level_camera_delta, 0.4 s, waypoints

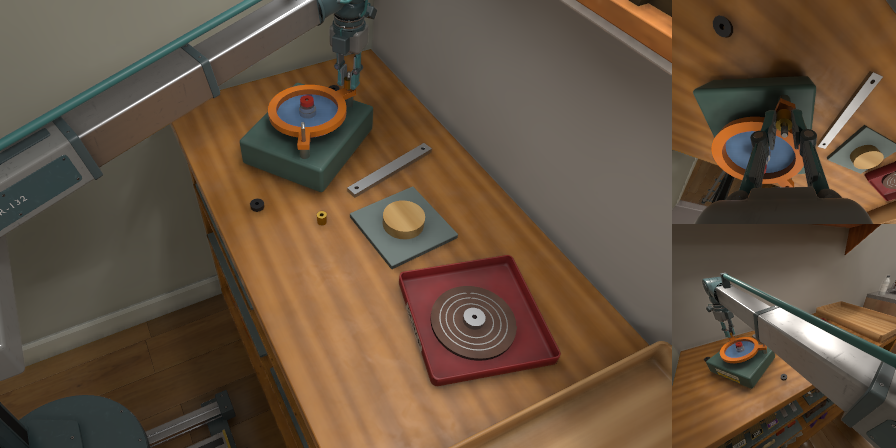R 22 771 1122, 0 100 0, 88 0 -47, 19. Base. Camera 916, -1 75 66, 100 1 0

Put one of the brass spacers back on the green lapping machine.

R500507500500500500481 B500500500
